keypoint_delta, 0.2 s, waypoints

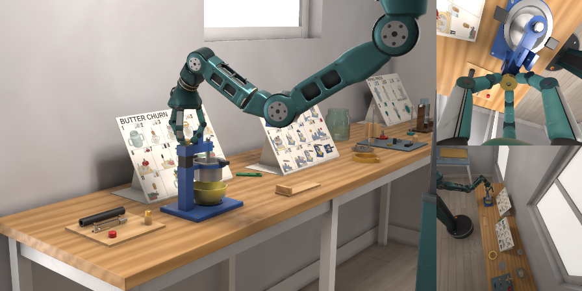R -96 334 1643, 0 100 -1, 70 -1 -71, 28, tips 0 -24 151, 19 11 151, -19 11 151. Base. Camera 567, 0 21 98, 100 0 0

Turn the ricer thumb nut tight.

R500500500523500495477500504t500510497i488493495m513493494 B500500500
